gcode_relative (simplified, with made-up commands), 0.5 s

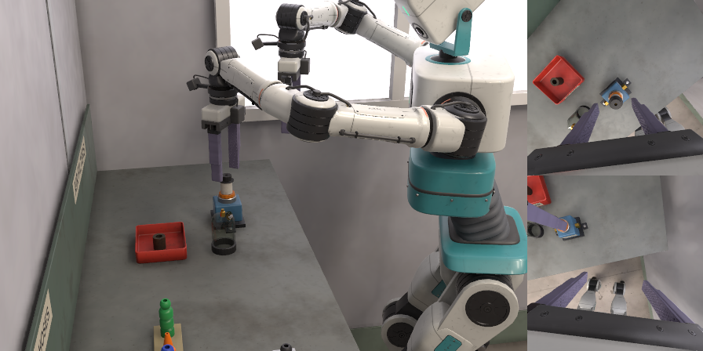R 439 -40 199, 0 0 -100, 0 -100 0, 128. L 560 161 135, 0 0 -100, -23 -97 0, 76. Camera 176 1584 748, 19 -90 -39, -98 -20 -1

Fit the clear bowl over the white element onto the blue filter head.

T2 G91 G1 X-14.8 Y77.2 Z22.1 A0.0 B-0.3 C52.1 S76.0
